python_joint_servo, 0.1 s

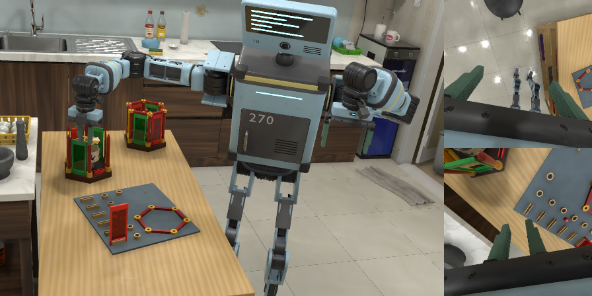R joints 92 97 -75 88 -88 88 -6, 334 -663 234, 0 0 -100, 4 100 0, 26. L joints 125 29 -76 71 -83 115 -134, 549 212 460, 0 0 -100, 0 -100 0, 110. Torso joints 465. Base. Camera 1977 6 1025, -91 -9 -41, -15 98 11
right.servo_j([1.599, 1.687, -1.314, 1.531, -1.538, 1.529, -0.112])
right.gripper.move(0.026)
left.servo_j([2.180, 0.508, -1.325, 1.245, -1.450, 2.008, -2.346])
left.gripper.move(0.110)
torso.move(0.465)
base.move(0.000, 0.000, 0.000)

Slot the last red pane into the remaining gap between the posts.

right.servo_j([1.597, 1.581, -1.277, 1.539, -1.571, 1.561, 0.120])
